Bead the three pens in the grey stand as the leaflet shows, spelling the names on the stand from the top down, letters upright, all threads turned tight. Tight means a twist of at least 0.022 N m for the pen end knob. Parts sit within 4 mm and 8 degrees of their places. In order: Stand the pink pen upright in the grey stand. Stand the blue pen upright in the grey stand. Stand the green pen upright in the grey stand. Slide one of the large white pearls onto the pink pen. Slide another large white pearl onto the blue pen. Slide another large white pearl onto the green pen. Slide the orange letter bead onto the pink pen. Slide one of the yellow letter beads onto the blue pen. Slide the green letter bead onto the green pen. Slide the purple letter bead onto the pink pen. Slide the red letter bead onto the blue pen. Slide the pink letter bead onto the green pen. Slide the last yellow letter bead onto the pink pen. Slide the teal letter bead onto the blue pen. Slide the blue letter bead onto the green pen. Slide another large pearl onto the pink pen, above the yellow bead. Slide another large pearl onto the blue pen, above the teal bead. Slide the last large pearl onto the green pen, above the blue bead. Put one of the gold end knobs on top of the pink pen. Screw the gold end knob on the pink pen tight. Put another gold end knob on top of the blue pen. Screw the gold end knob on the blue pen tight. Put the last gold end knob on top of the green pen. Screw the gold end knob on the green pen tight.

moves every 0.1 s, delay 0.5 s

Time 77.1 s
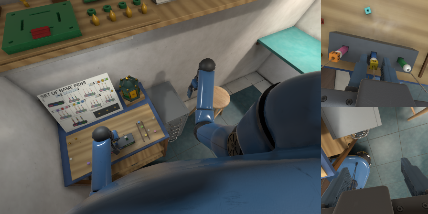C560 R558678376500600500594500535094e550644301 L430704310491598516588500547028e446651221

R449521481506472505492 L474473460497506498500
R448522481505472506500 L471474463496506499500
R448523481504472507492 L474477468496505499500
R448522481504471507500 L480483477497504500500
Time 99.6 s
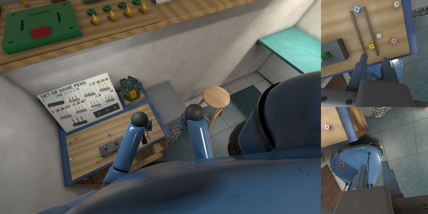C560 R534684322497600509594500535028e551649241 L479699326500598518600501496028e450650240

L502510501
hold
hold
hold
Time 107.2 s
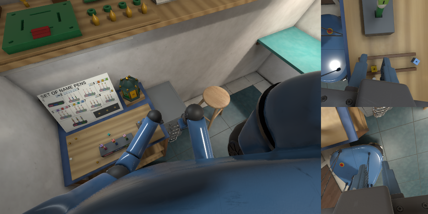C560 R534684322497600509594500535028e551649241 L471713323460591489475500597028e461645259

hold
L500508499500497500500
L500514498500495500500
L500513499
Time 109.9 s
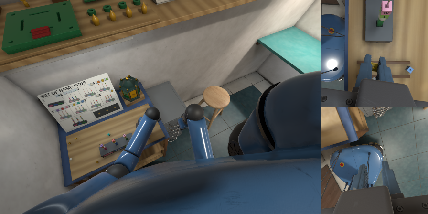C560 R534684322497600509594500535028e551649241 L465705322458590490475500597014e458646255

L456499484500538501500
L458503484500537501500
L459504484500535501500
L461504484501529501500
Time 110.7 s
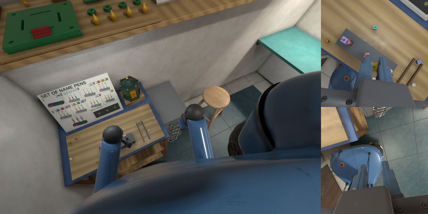C560 R534684322497600509594500535028e551649241 L431684310468590530568500573014e445651215

hold
hold
L500503500
L500506500
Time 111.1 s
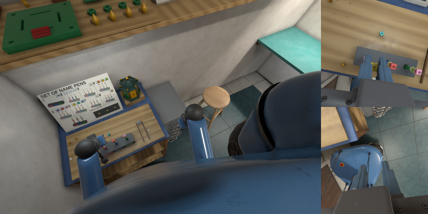C560 R534684322497600509594500535028e551649241 L416685304479590539588500548014e452649207

L500508500
L500508500
L500510500
L500514499
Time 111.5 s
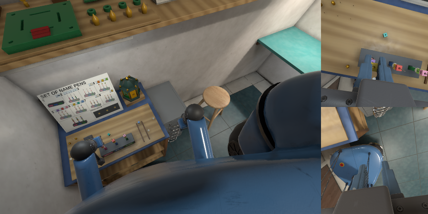C560 R534684322497600509594500535028e551649241 L414686303479590539588500547014e453649206

L500517499
L500517500
L500510500
L500503500
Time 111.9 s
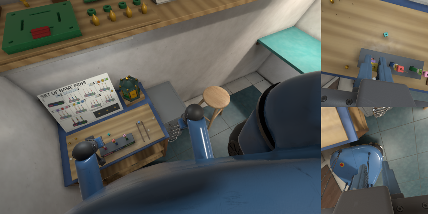C560 R534684322497600509594500535028e551649241 L414689303479590539588500547014e453649206

hold
hold
L500499500500500500514
hold
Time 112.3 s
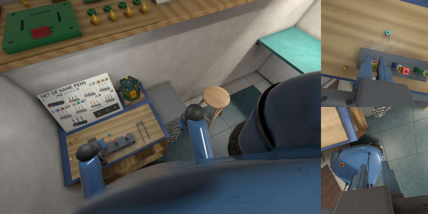C560 R534684322497600509594500535028e551649241 L414696303479590539588500547014e454649205

hold
hold
hold
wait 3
L498499507498507499500
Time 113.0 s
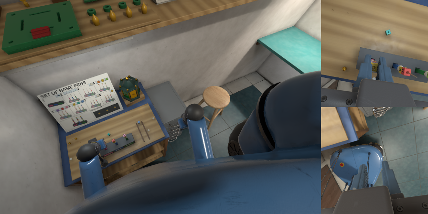C560 R534684322497600509594500535028e551649241 L414696303479590539588500547014e454649205

L496499514496514498500
L494502522493522498500
L494506527491528498500
L496513528491531498500
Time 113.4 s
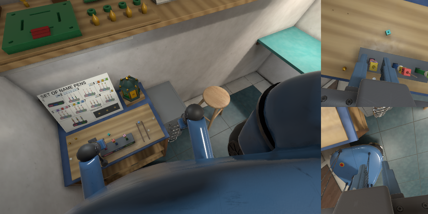C560 R534684322497600509594500535028e551649241 L414696303479590539588500547028e454649205

L499522526492533499500
L500529523492534501500
L502532521493534502500
L502532520494531502500
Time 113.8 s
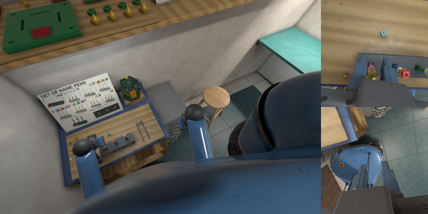C560 R534684322497600509594500535028e551649242 L412697309488592537596501528028e451651214

L501531517495527503500
L501525511497518502500
L501517504499508501500
L500508501
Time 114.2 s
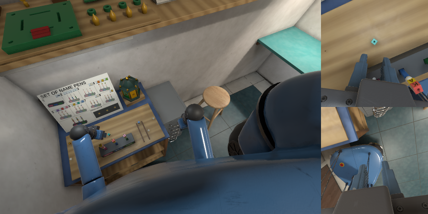C560 R534684322497600509594500535028e551649241 L411706320505597526598500479028e443651233

hold
L500499500500500500500
hold
L500501500
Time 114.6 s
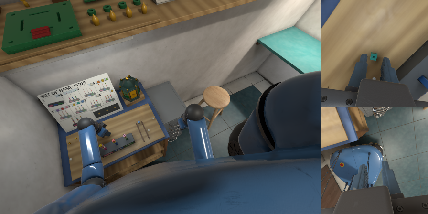C560 R534684322497600509594500535028e551649241 L412719327511598515582500443028e437649246

L500507500500498500500
L500513500500496500500
L500513500
L500509499500499500483
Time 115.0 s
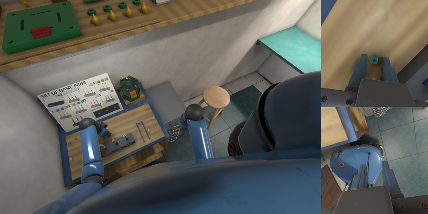C560 R534684322497600509594500535028e551649241 L412722328510598514581500441028e437649247

L500505499
L500503500
hold
hold
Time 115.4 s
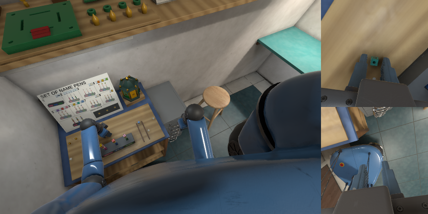C560 R534684322497600509594500535028e551649241 L412725328510598515583500444028e437649247

hold
hold
L500500499500500500496
hold
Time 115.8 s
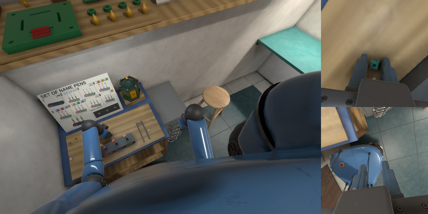C560 R534684322497600509594500535028e551649241 L412728328510598515583500444027e436649248

hold
hold
L501491500
L501480500500498500500
L504469496500492500500
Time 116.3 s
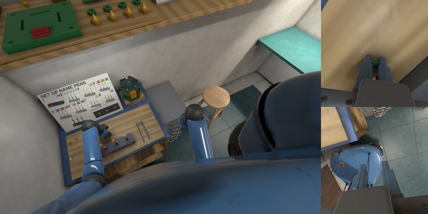C560 R534684322497600509594500535028e551649241 L412728328510598515583500444014e436649248

L507461493500484500500
L510454490500477500500
L512449488500472500500
L512448488499471500500
L512451488499470499500
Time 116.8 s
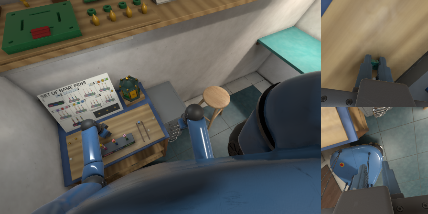C560 R534684322497600509594500535028e551649241 L412724327510598515584500446014e437649247

L513462486500468499500
L515475484500467500500
L519486481499469500500
L522494479499474499500
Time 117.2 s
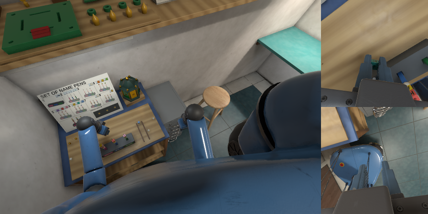C560 R534684322497600509594500535028e551649241 L416704324504598518597501475014e441651238

L519499482500484499500
L513500487500494500500
L506500493
hold
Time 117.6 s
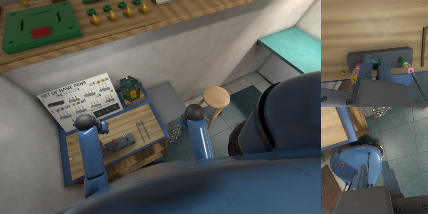C560 R534684322497600509594500535028e551649241 L422687317495598518597501522014e444651232

hold
hold
hold
L501505500
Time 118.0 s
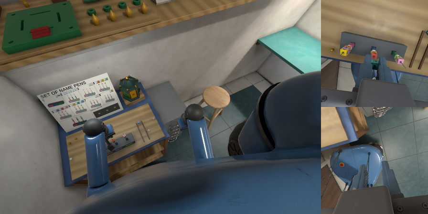C560 R534684322497600509594500535028e551649241 L430685310491598516589500546014e446652225

L501510500
L500511500
L500509500
L500510500
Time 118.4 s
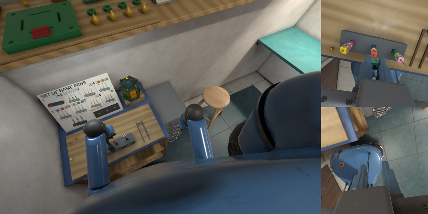C560 R534684322497600509594500535028e551649241 L430685309491598515589500546014e446652224

L500514500
L500517500
L500517500
L500511499
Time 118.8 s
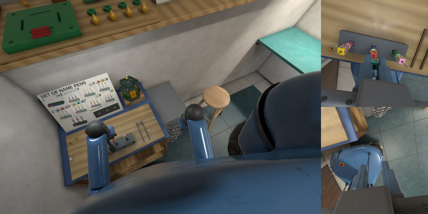C560 R534684322497600509594500535028e551649241 L430689309491598515589501546014e446652224

hold
hold
hold
L500499500500500500514
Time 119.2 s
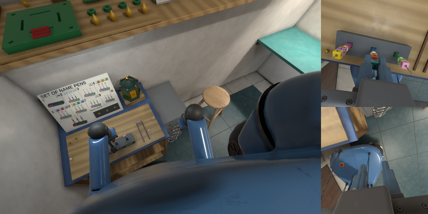C560 R534684322497600509594500535028e551649241 L430695309491598515589501546014e446651223

hold
hold
hold
hold
hold
